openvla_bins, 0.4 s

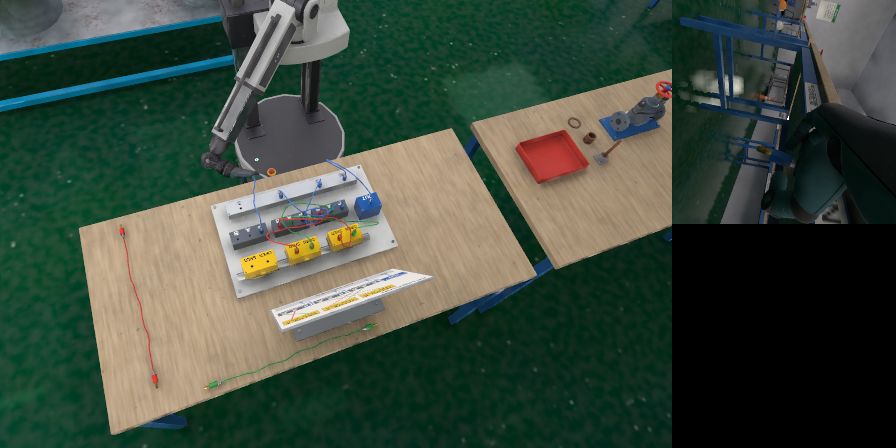R -319 -122 1814, 41 91 8, 91 -41 5, 13, tips 17 25 104, 17 70 105, 6 36 87, -9 32 79, -18 33 71. Base. Camera 2276, 9 -43 -90

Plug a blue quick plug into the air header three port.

128 128 128 128 128 128 14 128 131 128 129 123 127 128 128 128 128 128 128 128 128 128 128 128 128
